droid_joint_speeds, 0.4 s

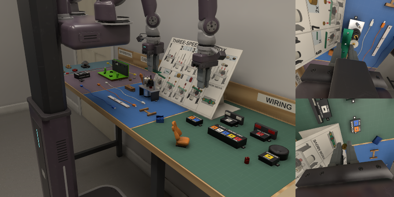R joints 30 42 25 106 -1 8 -119, 349 -360 143, -1 0 -100, -100 0 1, 15. L joints -39 36 40 88 -1 15 -49, 344 -43 139, 1 0 -100, -100 0 -1, 21. Torso joints 910. Base. Camera -404 -1040 464, 55 76 -36, 81 -58 1

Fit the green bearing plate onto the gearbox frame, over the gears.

[0.00, 0.00, 0.00, 0.00, 0.00, 0.00, 0.00, 1.00, -0.06, 0.01, -0.01, -0.02, 0.00, 0.02, 0.06, 0.86, 0.000, 0.000, 0.000, 0.000]
